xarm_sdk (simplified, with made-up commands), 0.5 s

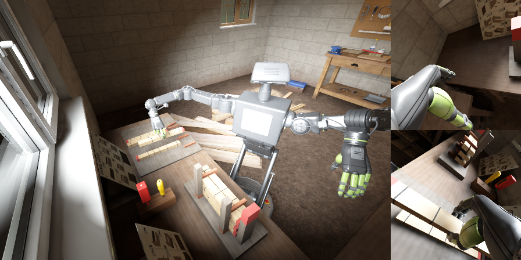R 321 -556 148, 0 0 -100, 47 88 0, 30, tips 14 25 124, 23 69 125, 6 70 125, -9 41 57, -21 41 52. L 385 381 362, 0 0 -100, -97 -26 0, 96, tips 15 12 123, 21 -106 124, 4 -106 125, -13 -107 122, -28 -104 102. Base. Camera 996 199 896, -66 -46 -59, -55 83 -3
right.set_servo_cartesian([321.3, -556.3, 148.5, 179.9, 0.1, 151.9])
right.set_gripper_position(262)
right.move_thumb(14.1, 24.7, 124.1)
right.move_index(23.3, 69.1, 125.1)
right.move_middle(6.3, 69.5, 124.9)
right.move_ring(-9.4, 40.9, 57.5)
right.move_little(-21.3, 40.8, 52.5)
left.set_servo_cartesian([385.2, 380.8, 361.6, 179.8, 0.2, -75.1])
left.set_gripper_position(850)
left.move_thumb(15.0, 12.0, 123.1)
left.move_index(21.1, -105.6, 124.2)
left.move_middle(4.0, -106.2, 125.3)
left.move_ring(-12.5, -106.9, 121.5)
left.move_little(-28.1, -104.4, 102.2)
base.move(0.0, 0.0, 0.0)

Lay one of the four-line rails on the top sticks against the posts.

right.set_servo_cartesian([331.9, -425.5, 219.0, 179.5, 0.1, 149.1])
right.set_gripper_position(130)
right.move_thumb(18.9, 63.3, 107.6)
right.move_index(21.6, 48.6, 118.9)
right.move_middle(5.4, 49.7, 116.8)
right.move_ring(-10.4, 41.7, 56.8)
right.move_little(-21.3, 41.6, 50.7)
left.set_servo_cartesian([385.0, 381.3, 361.5, 179.8, 0.2, -75.1])
base.move(0.1, 0.2, 0.0)
